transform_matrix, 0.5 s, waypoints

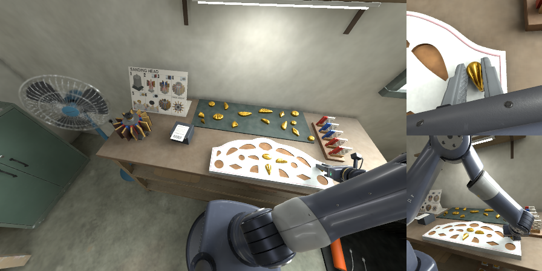R 440 -383 46, 65 17 -74, 26 -97 1, 21. Base. Camera 14 166 707, 60 12 -79, 19 -98 0
matrix: 0.717 0.257 0.647 0.440 0.195 -0.966 0.168 -0.383 0.669 0.006 -0.743 0.046; gripper: 0.021
base: 0.000 0.000 0.000

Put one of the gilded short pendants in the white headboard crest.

matrix: 0.716 0.257 0.649 0.440 0.195 -0.966 0.167 -0.383 0.670 0.007 -0.742 0.043; gripper: 0.032
